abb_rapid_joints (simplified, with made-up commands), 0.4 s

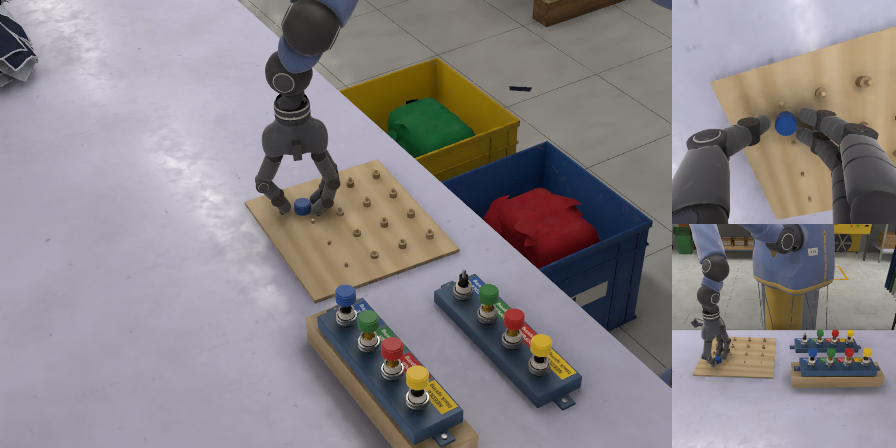R joints 1 124 -38 102 -47 27 -19, 441 -862 930, 0 1 -100, -49 87 1, 34, tips 0 -29 176, 15 27 178, -15 28 178. Torso joints 625. Base. Camera 1848 -162 2124, -71 -32 -62, -38 92 -4
MoveAbsJ [0.6,124.1,-38.2,101.9,-47.0,26.6,-18.9], v10, fine, tool0;
g_MoveTo 34.0;
Set_thumb [0.0,-29.0,176.3];
Set_index [15.2,27.4,177.8];
Set_middle [-15.2,27.6,178.3];
Set_torso [625.1];
Set_base [0.0,0.0,0.0];

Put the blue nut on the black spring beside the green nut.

MoveAbsJ [0.5,124.0,-38.2,101.8,-47.0,26.6,-18.9], v10, fine, tool0;
g_MoveTo 25.3;
Set_thumb [0.0,-25.0,176.3];
Set_index [15.2,23.4,177.8];
Set_middle [-15.2,21.6,178.3];
